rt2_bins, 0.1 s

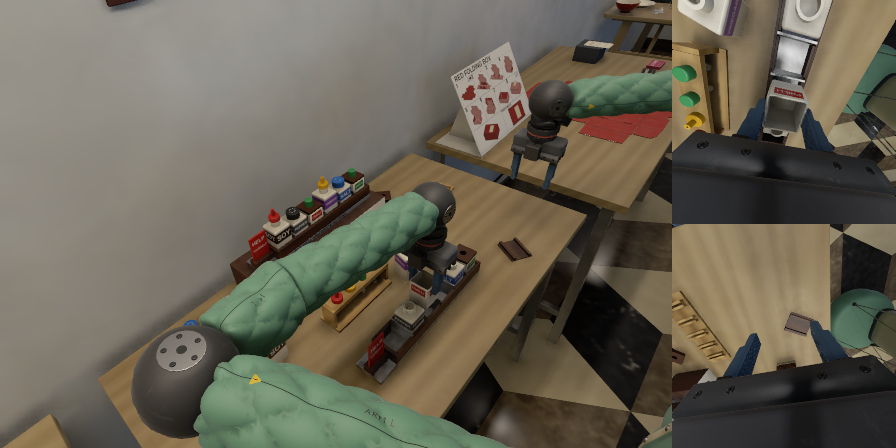R 644 -360 183, 0 0 -100, -98 -18 0, 70. L 615 51 123, 0 2 -100, -99 -16 0, 48. Camera 217 521 807, 64 -42 -64, -60 -79 -9

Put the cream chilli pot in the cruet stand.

0 128 128 128 128 128 128 92 128 128 126 128 128 128 162
